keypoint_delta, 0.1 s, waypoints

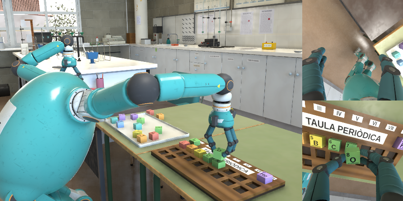R 230 407 949, 0 100 1, 71 1 -70, 30, tips 0 -24 146, 12 24 147, -12 24 147. L -481 273 1693, -1 100 0, 97 1 -25, 126, tips 0 75 145, 12 -74 147, -12 -74 147. Base. Camera 1251, -1 23 97, 100 2 0

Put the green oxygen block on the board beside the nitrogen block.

R525520465518501496482501504t500505498i500497499m500497499 L501500499498501501499500502 B500500500
